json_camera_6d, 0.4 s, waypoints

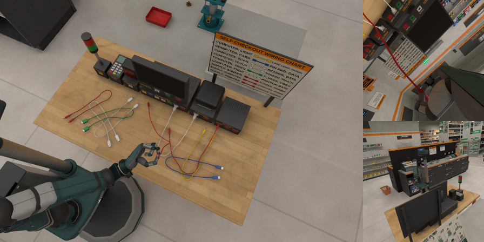R -87 138 917, 99 7 -14, 9 -99 11, 1, tips 18 33 107, 19 54 108, 6 45 62. Base. Camera 2088, 0 -35 -94
{"arm": {"position": [-0.087, 0.138, 0.917], "rotation": [0.126, 0.118, 0.985, 0.088, -0.990, 0.107], "gripper": 0.001, "thumb": [0.018, 0.033, 0.107], "index": [0.019, 0.054, 0.108], "middle": [0.006, 0.045, 0.062]}, "base": [0.000, 0.000, 0.000]}

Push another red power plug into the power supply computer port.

{"arm": {"position": [-0.087, 0.138, 0.917], "rotation": [0.126, 0.118, 0.985, 0.088, -0.990, 0.107], "gripper": 0.000, "thumb": [0.017, 0.038, 0.105], "index": [0.021, 0.045, 0.102], "middle": [0.007, 0.045, 0.062]}, "base": [0.000, 0.000, -0.001]}
